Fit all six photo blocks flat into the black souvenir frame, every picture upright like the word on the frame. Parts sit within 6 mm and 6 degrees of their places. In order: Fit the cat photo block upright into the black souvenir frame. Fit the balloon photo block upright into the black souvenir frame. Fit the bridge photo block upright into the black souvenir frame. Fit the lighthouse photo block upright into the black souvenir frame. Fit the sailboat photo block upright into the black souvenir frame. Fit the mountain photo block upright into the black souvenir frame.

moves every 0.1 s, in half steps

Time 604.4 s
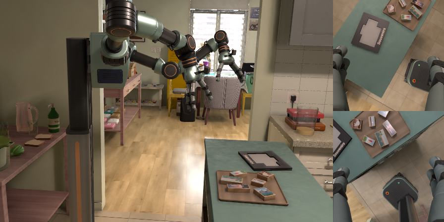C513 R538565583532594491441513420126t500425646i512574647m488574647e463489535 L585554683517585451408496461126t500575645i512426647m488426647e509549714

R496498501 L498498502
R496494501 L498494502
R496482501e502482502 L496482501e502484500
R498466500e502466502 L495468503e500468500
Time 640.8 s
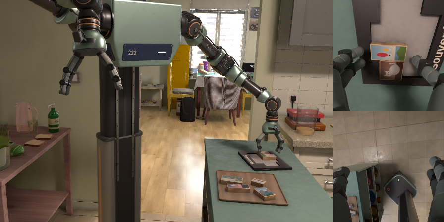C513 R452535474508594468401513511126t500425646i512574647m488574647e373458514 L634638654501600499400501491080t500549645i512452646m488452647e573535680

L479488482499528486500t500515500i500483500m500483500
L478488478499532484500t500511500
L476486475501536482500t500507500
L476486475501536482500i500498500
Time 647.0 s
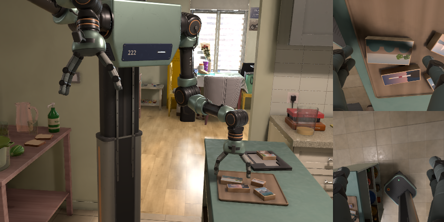C513 R452535474509594468401513511126t500425646i512574647m488574647e373458514 L574639581500600500596500471114t500566646i512435647m488435647e528569645

hold
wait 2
L502506502t500493500i500505500m500504500
L502514502500500498500
L502524502i500505500m500504500
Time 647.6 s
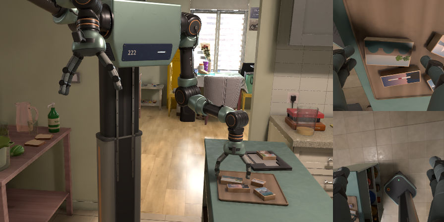C513 R452535474509594468401513511126t500425646i512574647m488574647e373458514 L574641581500600500596500471106t500561646i512438647m488438647e528569645

L500528502i500505500m500504500
L500522502i500505500m500504500
L502514502t500499500i500505500m500504500
L502506502t500498500i500505500m500504500
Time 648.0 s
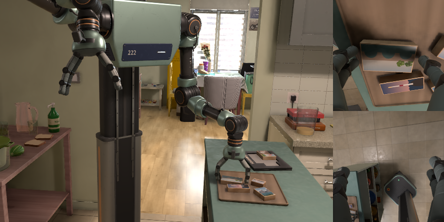C513 R452535474509594468401513511126t500425646i512574647m488574647e373458514 L574645581500600500596500471099t500559646i512444647m488442647e528570644

Lt500497500i500505500m500504500
Lt500497500i500505500m500504500
Lt500497500i500505500m500504500
Lt500496500i500505500m500504500
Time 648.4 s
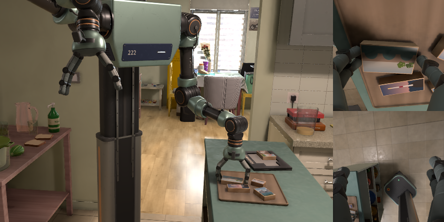C513 R452535474509594468401513511126t500425646i512574647m488574647e373458514 L574646581500600500596500471091t500556646i512449646m488447647e528570644

Lt500496500i500505500m500504500
Lt500496500i500505500m500504500
Lt500501500i500501500m500504500
Lm500504500
Lm500505500
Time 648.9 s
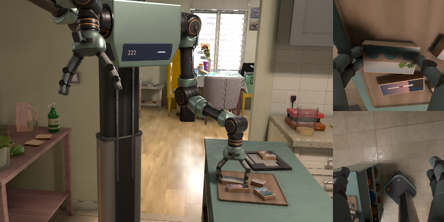C513 R452535474509594468401513511126t500425646i512574647m488574647e373458514 L574646581500600500596500471086t500555645i512452646m488452647e528570644

Lt500493500i500503500m500501500
Lt500488500i500507500m500504500
Lt500485500i500509500m500507500
Li500510500m500509500
Lt500487500i500511500m500510500
Lt500487500
hold
L500498502
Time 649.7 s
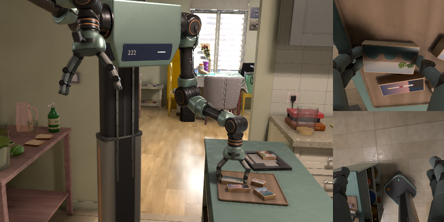C513 R452535474509594468401513511126t500425646i512574647m488574647e373458514 L574646581500600500596500471083t500552645i512453646m488452647e528570644

L500488502
L501474504
L504458513497494493500
L508452522496486489500
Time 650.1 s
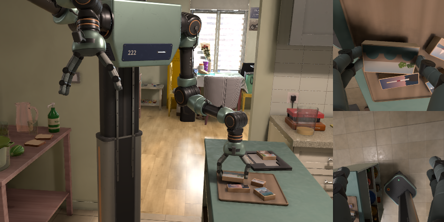C513 R452535474508594468401513511126t500425646i512574647m488574647e373458514 L575640583503600499597497474083t500552645i512453646m488452647e528569646

L514462533493478482500
L519476540492472478500
L520484544488470475500
L521486542486472477500
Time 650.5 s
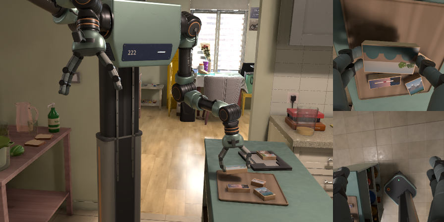C513 R452535474509594468401513511126t500425646i512574647m488574647e373458514 L579635590518598495598481493083t500552645i512453646m488452647e525567657

L520486544486470475500
L520486544486470477500
L521486542484472477500
L521486542482474476500
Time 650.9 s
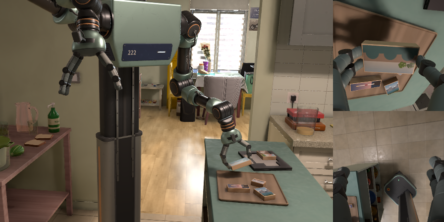C513 R452535474509594468401513511126t500425646i512574647m488574647e373457514 L584632598536593490593466516083t500552645i512453646m488452647e522562669

L519486542482472476500
L519486542480474478500
L520486544478474478500
L520486544477474480500
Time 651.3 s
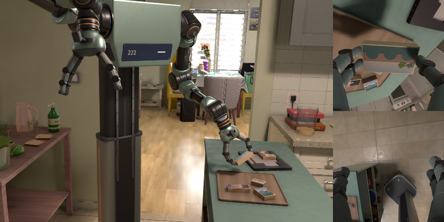C513 R452535474509594468401513511126t500425646i512574647m488574647e373457514 L588629607552584486581456538083t500552645i512453646m488452647e520556679

L521486542477474480500
L521486542475476479500
L522488547477474482500
L526492549478470488500
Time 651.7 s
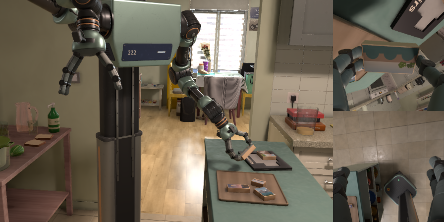C513 R452535474509594468401513511126t500425646i512574647m488574647e373457514 L593627615565574483567454559083t500552645i512453646m488452647e520550687

L529496552483466495500
L530500556486464501500
L531502552486466510500
L529506550484470519500
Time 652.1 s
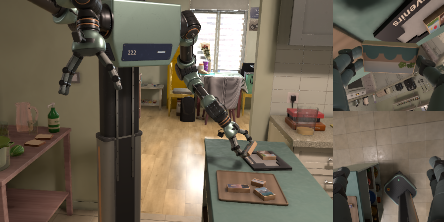C513 R451535474509594468401513511126t500425646i512574647m488574647e373458514 L599627626566575491552464577083t500552645i512453646m488452647e528545693

L527510543485474526500
L525510543487476528500
L525510541489474528500
L525510539489474528500
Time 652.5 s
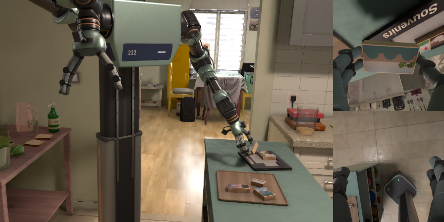C513 R452534474509594468401513511126t500425646i512574647m488574647e373458514 L604630634552585494542481589083t500552645i512453646m488452647e547534697

L525510539489474528500
L523510541491474529500
L523510541491474529500
L523510541493474527500
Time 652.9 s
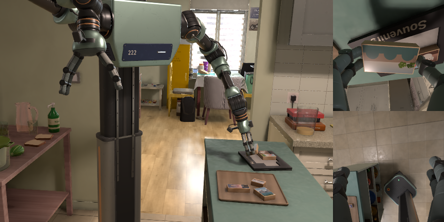C513 R452535474509594468401513511126t500425646i512574647m488574647e373458514 L609632643535594495527495596083t500552645i512453646m488452647e564522696

L525510541495472528500
L523510541495470528500
L523510541497470528500
L523510541499470528500
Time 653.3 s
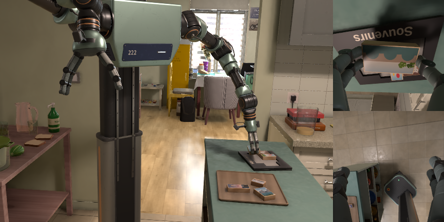C513 R452535474508594468401513511126t500425646i512574647m488574647e373458514 L614635651516599498507500600083t500552645i512453646m488452647e571517693

L525510539499470526500
L523512539500472524500
L515516529501478518500
L505516517500486512500
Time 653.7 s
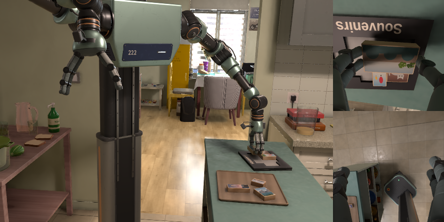C513 R452534474508594468401513511126t500425646i512574647m488574647e373457514 L618638658501600500490500599083t500552645i512453646m488452647e571523690

L501510508
hold
hold
hold
hold
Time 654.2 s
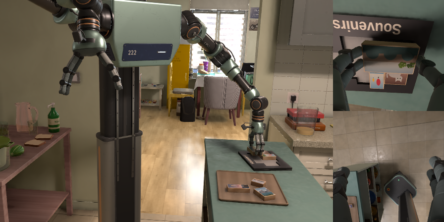C513 R452534474508594468401513511126t500425646i512574647m488574647e373457514 L618639658500600500488500599083t500552645i512453646m488452647e570525690

hold
L496498501
hold
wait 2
L500500500
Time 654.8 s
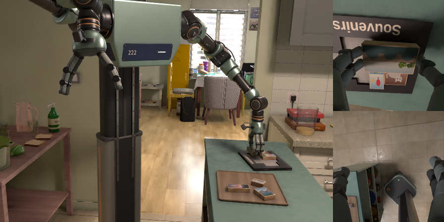C513 R452534474508594468401513511126t500425646i512574647m488574647e373457514 L618639658500600500488500599083t500552645i512453646m488452647e570525690

L500504500
L498508502
L498510502502500500500
L498510500
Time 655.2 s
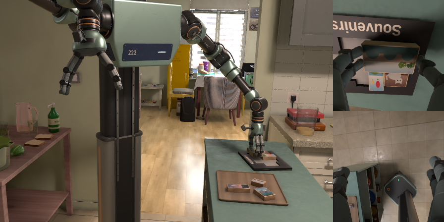C513 R452534474508594468401513511126t500425646i512574647m488574647e373457514 L618641658500600500488500599083t500552645i512453646m488452647e569528689

L500510500
L502508502
L502508500
L502508502
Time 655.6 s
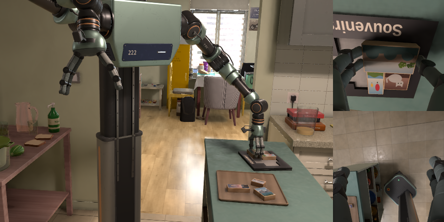C513 R452534474508594468401513511126t500425646i512574647m488574647e373457514 L618643658500600501488499599083t500552645i512453646m488452647e567531688

L500510502
L497510504
L497506504
L498502502500500500500
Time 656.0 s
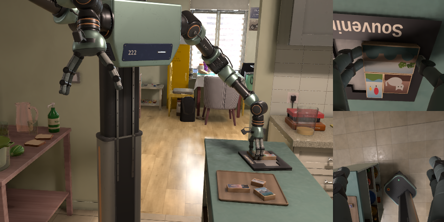C513 R452534474508594468401513511126t500425646i512574647m488574647e373457514 L618645659500600501488499599083t500552645i512453646m488452647e566534686

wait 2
Lt500492500i500506500m500506500
Lt500499500i500501500m500501500
Lt500501500i500499500m500499500
Lt500502500i500497500m500497500
Lt500503500i500496500m500496500
Lt500506500i500493500m500494500
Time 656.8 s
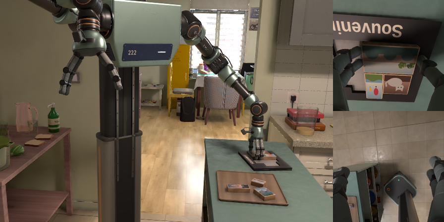C513 R452535474508594468401513511126t500425646i512574647m488574647e373457514 L618646659500600501488499599090t500556645i512449646m488449647e566534686

Lt500507500i500491500m500492500
Lt500505500
Lt500502500
Li500499500
hold
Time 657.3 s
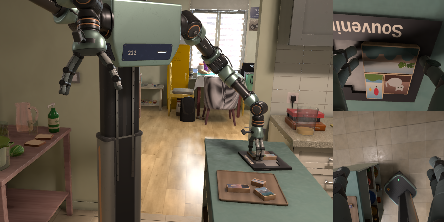C513 R452535474508594468401513511126t500425646i512574647m488574647e373457514 L618646659500600501488499599102t500561645i512441647m488442647e566534686

hold
L500494502
L500484502
L500472502t500499500
L500464502
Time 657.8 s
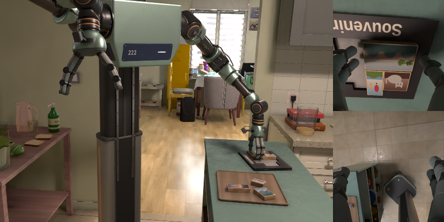C513 R452534474508594468401513511126t500425646i512574647m488574647e373457514 L618643659500600501488499599102t500561645i512441647m488442647e568531688

L498466502
L498480502
L498492500
hold
